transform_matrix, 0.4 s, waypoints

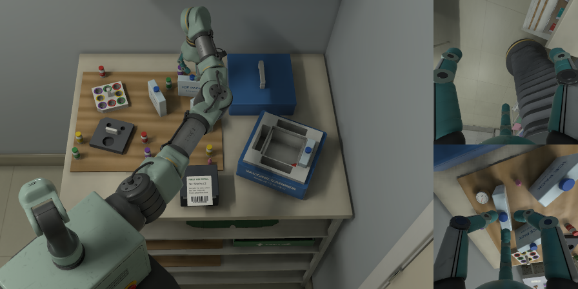R 360 -737 973, 1 0 -100, 5 100 0, 32, tips 0 -24 146, 20 12 146, -21 12 146. L 450 55 1085, 0 0 -100, 0 -100 0, 142, tips 0 82 147, 71 -41 147, -71 -41 147. Base. Camera -449 110 2362, 34 -42 -84, -74 -68 4
right matrix: -0.999 0.048 0.006 0.360 0.048 0.999 0.004 -0.737 -0.005 0.004 -1.000 0.973; gripper: 0.032; thumb: 0.000 -0.024 0.146; index: 0.020 0.012 0.146; middle: -0.021 0.012 0.146
left matrix: 1.000 0.000 -0.002 0.450 0.000 -1.000 0.003 0.055 -0.002 -0.003 -1.000 1.085; gripper: 0.142; thumb: 0.000 0.082 0.147; index: 0.071 -0.041 0.147; middle: -0.071 -0.041 0.147
base: 0.000 0.000 0.000

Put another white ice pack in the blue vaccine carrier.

right matrix: -0.999 0.045 0.006 0.374 0.045 0.999 -0.005 -0.736 -0.006 -0.005 -1.000 0.968; gripper: 0.031; thumb: 0.000 -0.023 0.146; middle: -0.021 0.012 0.147
left matrix: 1.000 0.001 -0.001 0.449 0.001 -1.000 0.001 0.056 -0.001 -0.001 -1.000 1.085
base: 0.000 0.000 0.001
